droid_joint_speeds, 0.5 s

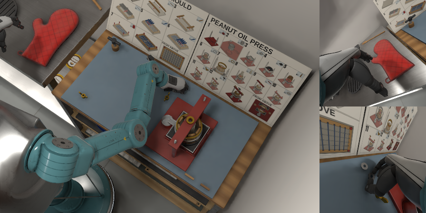R joints 40 20 -36 57 -2 -81 92, 547 -363 8, 0 0 -100, 35 -94 0, 9, tips 18 29 107, 18 62 108, 6 44 71. L joints 12 39 -10 131 28 -92 31, 415 281 192, 0 0 -100, -100 0 0, 96, tips 15 12 123, 21 -106 124, 4 -106 125. Torso joints 432. Base. Camera -57 -578 1387, 34 16 -92, 42 -91 -1

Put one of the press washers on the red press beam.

[-0.01, 0.14, 0.09, 0.47, 0.07, -0.36, -0.15, 1.00, -0.001, 0.003, 0.000, 0.000, -0.002, -0.001, 0.000, 0.000, -0.007, 0.00, 0.00, 0.00, 0.00, 0.00, 0.00, 0.00, 0.00, 0.000, 0.000, 0.000, 0.000, 0.000, 0.000, 0.000, 0.000, 0.000, 0.000, 0.000, 0.000, 0.000]
